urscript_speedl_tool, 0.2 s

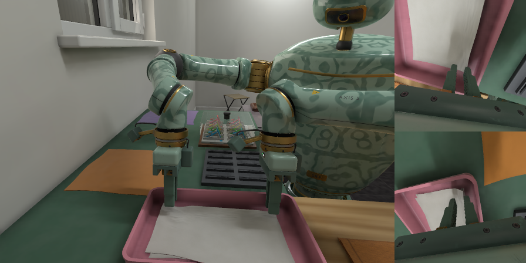R -55 307 416, -2 99 -14, 10 14 99, 16. L 157 309 396, -1 99 -17, 9 17 98, 16. Base. Camera 346, 0 35 94, 100 -1 0

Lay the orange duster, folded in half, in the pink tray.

speedl(in_tool([-0.004, -0.014, -0.075, 0.00, 0.00, 0.00]), a=5) # right
rq_move(217) # right
speedl(in_tool([-0.001, -0.018, -0.085, 0.00, 0.00, 0.00]), a=5) # left
rq_move(219) # left
set_base([0.000, 0.000, 0.00])
